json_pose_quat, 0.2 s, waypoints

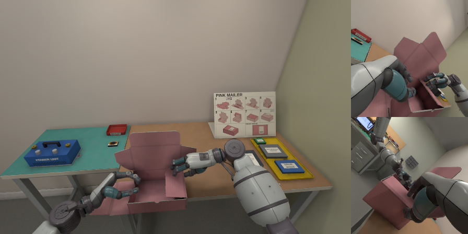R 658 63 92, 6 57 -82, -32 79 53, 39, tips 22 31 152, 29 90 154, 6 92 154. L 568 246 87, 23 -95 -21, -97 -20 -17, 21, tips 25 -40 153, 30 -80 154, 7 -81 154. Base. Head 9 32. Camera 191 13 686, 84 14 -53, 16 -99 0
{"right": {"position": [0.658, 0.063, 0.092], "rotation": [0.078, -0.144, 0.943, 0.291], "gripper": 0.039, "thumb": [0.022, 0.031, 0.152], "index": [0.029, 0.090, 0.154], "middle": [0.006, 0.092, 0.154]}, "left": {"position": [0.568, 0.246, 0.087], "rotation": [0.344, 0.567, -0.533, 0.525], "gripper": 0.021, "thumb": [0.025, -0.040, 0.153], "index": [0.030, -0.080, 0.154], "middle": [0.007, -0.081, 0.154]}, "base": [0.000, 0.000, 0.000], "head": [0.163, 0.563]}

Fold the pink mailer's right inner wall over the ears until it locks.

{"right": {"position": [0.658, 0.069, 0.078], "rotation": [0.115, -0.144, 0.958, 0.220], "gripper": 0.040, "thumb": [0.022, 0.029, 0.152], "index": [0.029, 0.089, 0.154], "middle": [0.006, 0.091, 0.154]}, "left": {"position": [0.568, 0.245, 0.080], "rotation": [0.352, 0.568, -0.527, 0.525], "gripper": 0.024, "thumb": [0.021, -0.036, 0.153], "middle": [0.006, -0.080, 0.154]}}
